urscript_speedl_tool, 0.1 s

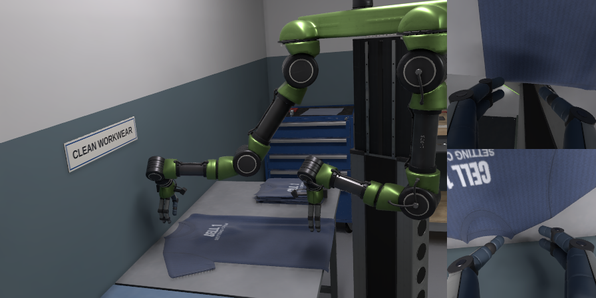R -278 683 1676, -2 100 1, -33 1 -94, 56, tips 0 -37 145, 12 36 147, -12 36 147. L 275 683 1488, 0 100 0, 33 0 94, 56, tips 0 37 145, 12 -36 147, -12 -36 146. Base. Camera 805, -2 25 97, 100 9 0

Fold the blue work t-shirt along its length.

speedl(in_tool([0.000, 0.000, 0.000, 0.00, 0.00, 0.00]), a=5) # right
rq_move(141) # right
set_thumb([0.000, 0.000, 0.000]) # right
set_index([0.000, 0.000, 0.000]) # right
set_middle([0.000, 0.000, 0.000]) # right
speedl(in_tool([0.000, 0.000, 0.000, 0.00, 0.00, 0.00]), a=5) # left
rq_move(142) # left
set_thumb([0.000, 0.000, 0.000]) # left
set_index([0.000, 0.000, 0.000]) # left
set_middle([0.000, 0.000, 0.000]) # left
set_base([-0.004, 0.000, 0.03])
